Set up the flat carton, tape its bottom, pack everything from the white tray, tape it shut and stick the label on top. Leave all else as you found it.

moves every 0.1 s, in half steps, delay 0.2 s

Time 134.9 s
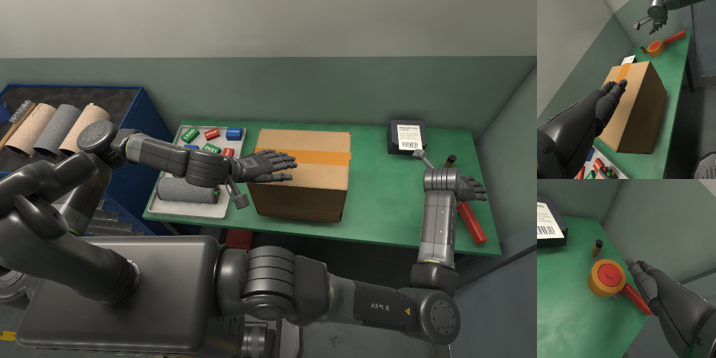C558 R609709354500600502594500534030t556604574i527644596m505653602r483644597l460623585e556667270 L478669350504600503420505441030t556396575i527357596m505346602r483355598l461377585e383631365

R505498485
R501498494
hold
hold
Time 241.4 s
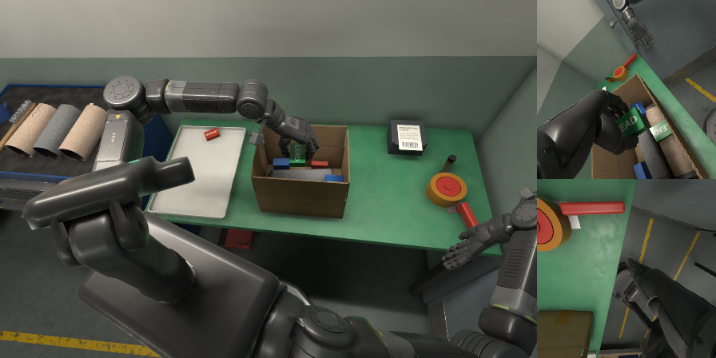C558 R592699326422544545527588461027t556604575i526641600m504650606r482645598l460623585e577663250 L502673376499600500401499513040t515482624i521426625m504427625r487427622l472430609e401619388

L496602499
L498566498e506532499
L498530498e504510499
L496510499
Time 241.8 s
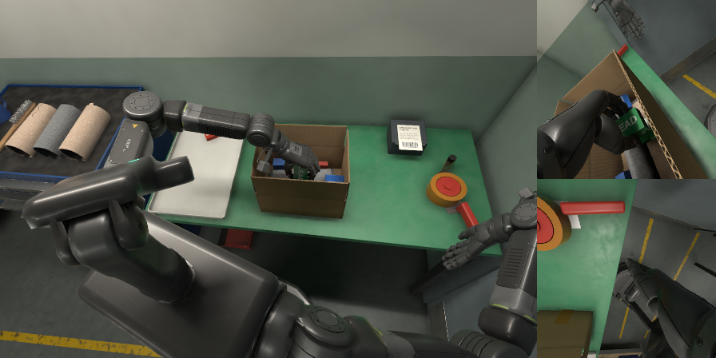C558 R592699326422544545527588461027t556604575i526641600m504650606r482645598l460623585e577663250 L503699375500600500401500515040t515482624i521426625m504427625r487427622l472430609e404633389

hold
hold
hold
hold
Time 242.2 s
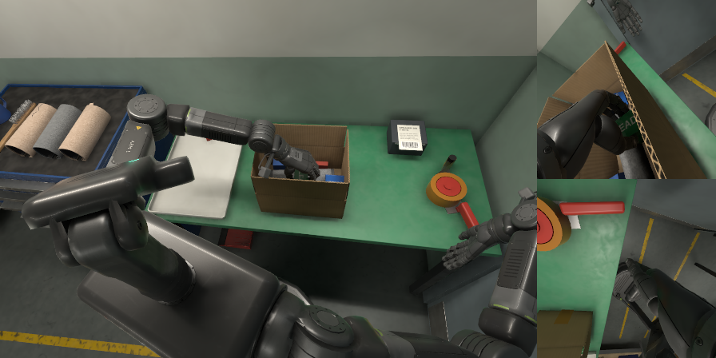C558 R592699326422544545527588461027t556604575i526641600m504650606r482645598l460623585e577663249 L503703375500600500401500514040t515482624i521426625m504427625r487427622l472430609e404634388

hold
L498496500
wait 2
L496498501
hold
Lt500488498i499506499m500503500
L498500498
L498504498
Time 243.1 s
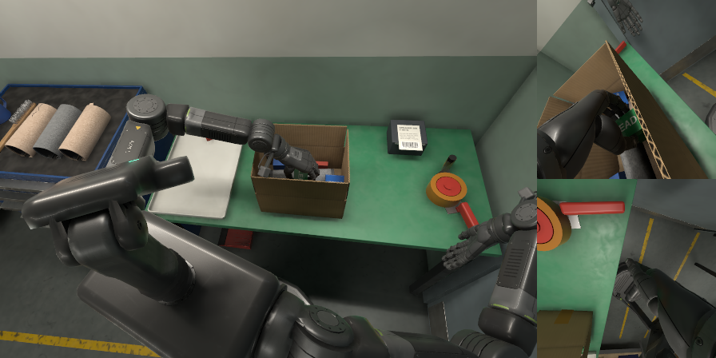C558 R592699326422544545527588461027t556604575i526641600m504650606r482645598l460623585e577663250 L502703376500600500401500514040t515482624i521426625m504427625r487427622l472430609e404634388

L498506498
L498508498
L498510498
L498512498
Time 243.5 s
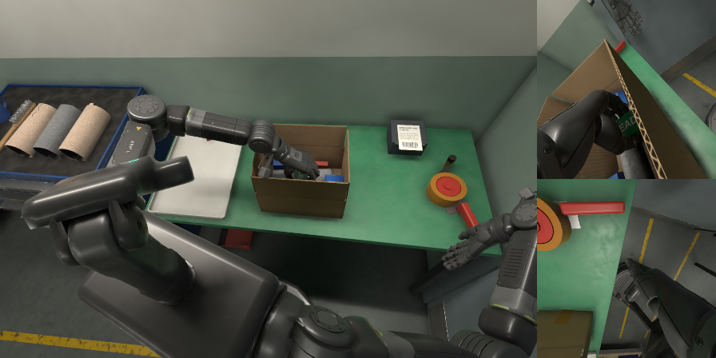C558 R592699326422544545527588461027t556604575i526641600m504650606r482645598l460623585e577663250 L502704375500600500401500514040t515482624i521426625m504426626r487427622l472430609e404635388

L498510500
L498510498
L498510498
L496512499
